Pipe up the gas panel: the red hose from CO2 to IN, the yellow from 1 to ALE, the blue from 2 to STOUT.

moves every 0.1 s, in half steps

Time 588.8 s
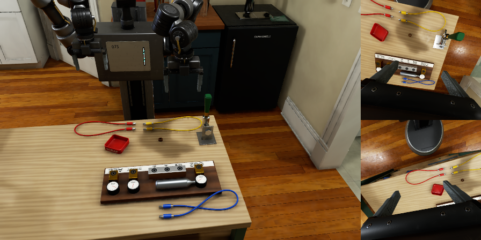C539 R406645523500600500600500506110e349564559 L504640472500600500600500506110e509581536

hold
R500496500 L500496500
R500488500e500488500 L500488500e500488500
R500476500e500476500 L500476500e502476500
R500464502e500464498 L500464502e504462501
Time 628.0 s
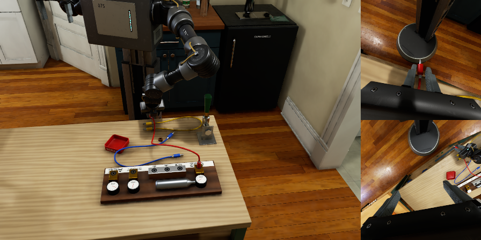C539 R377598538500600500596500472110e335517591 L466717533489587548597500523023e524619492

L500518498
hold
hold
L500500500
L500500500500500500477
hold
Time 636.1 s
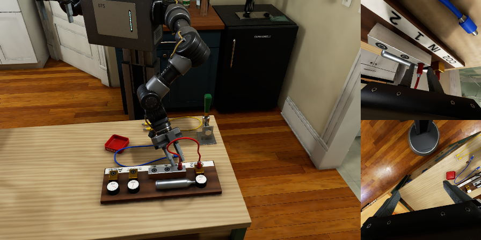C539 R377598538500600500596500472110e335517591 L499699437540572444582500558033e512605487

L449450577529496521500
L452448588536486528500
L461456593540474533500e534444512
L469466592541466537500e532444514
L471472592541462537500
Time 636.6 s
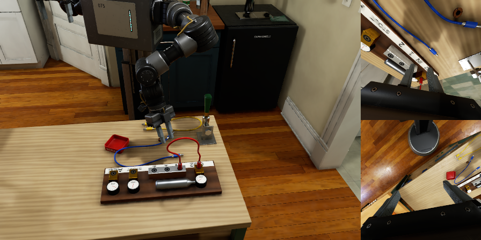C539 R377598538500600500596500472110e335517591 L489688459524594475570501572033e519592489

L471480592537460540500
L473484592533460542500
L475490594530460545500
L474498596526460545500
L474506596524460547500
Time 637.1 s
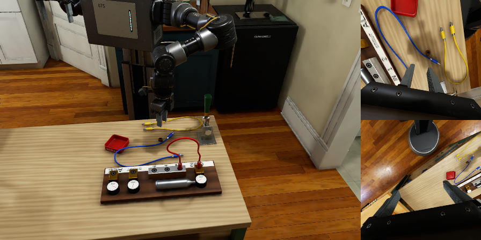C539 R377598538500600500596500472110e335517591 L482686482491600503541501591033e539592497

L472514596520458550500
L472524596516458550500
L472534596512460551500
L469544594509460553500
L467552591505460554500
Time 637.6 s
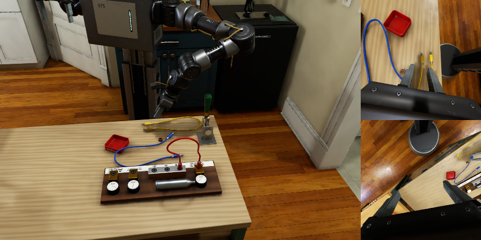C539 R377598538500600500596500472110e335517591 L474694506448586503507500600033e563607516

L467562577502464546500
L469568556499468538500
L478560531497478527500
L487546512498488514500
L494524503499494506500
